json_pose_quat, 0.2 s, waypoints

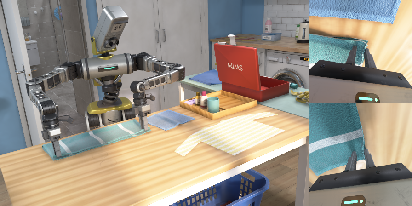R 602 -320 24, 14 4 -99, 95 27 14, 24. L 482 106 24, 12 4 -99, 95 27 13, 24. Base. Camera 1960 -198 650, -92 23 -32, 26 96 -7
{"right": {"position": [0.602, -0.320, 0.024], "rotation": [0.042, 0.599, 0.797, 0.058], "gripper": 0.024}, "left": {"position": [0.482, 0.106, 0.024], "rotation": [0.037, 0.602, 0.796, 0.052], "gripper": 0.024}, "base": [0.000, 0.000, 0.000]}

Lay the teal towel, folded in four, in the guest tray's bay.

{"right": {"position": [0.614, -0.316, 0.026]}, "left": {"position": [0.493, 0.109, 0.027], "rotation": [0.038, 0.601, 0.796, 0.052]}}
